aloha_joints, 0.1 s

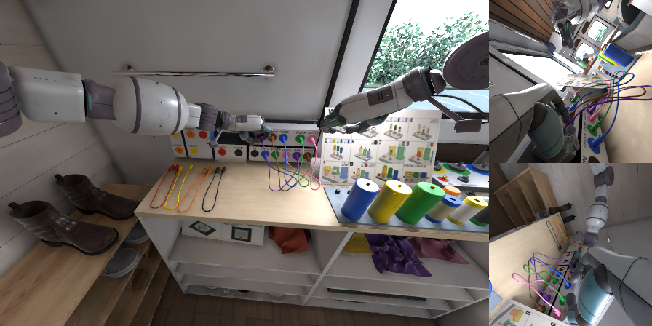R joints 151 75 -99 120 102 -48 -54, 707 -280 254, 64 -6 -76, 9 100 -1, 14, tips 24 34 133, 26 82 135, 8 55 93. L joints 143 30 -122 85 20 24 54, 875 -76 137, 41 -50 -76, 10 86 -50, 0, tips 27 -43 134, 27 -72 134, 9 -55 78. Torso joints 289. Base. Head 0 35. Camera 262 0 455, 81 0 -58, 0 -100 0
[2.493, 0.522, -2.124, 1.492, 0.351, 0.426, 0.939, 0.00, 0.027, -0.043, 0.134, 0.027, -0.072, 0.134, 0.009, -0.055, 0.078, 2.629, 1.313, -1.734, 2.090, 1.781, -0.832, -0.937, 0.11, 0.024, 0.034, 0.133, 0.026, 0.082, 0.135, 0.008, 0.055, 0.093, 0.289, 0.000, 0.000, 0.000, -0.002, 0.619]

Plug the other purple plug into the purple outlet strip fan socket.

[2.491, 0.519, -2.126, 1.479, 0.351, 0.432, 0.941, 0.00, 0.029, -0.072, 0.116, 0.033, -0.047, 0.117, 0.009, -0.055, 0.078, 2.628, 1.311, -1.734, 2.088, 1.781, -0.831, -0.938, 0.12, 0.025, 0.034, 0.133, 0.026, 0.082, 0.135, 0.008, 0.055, 0.093, 0.289, 0.000, 0.000, 0.000, -0.001, 0.620]
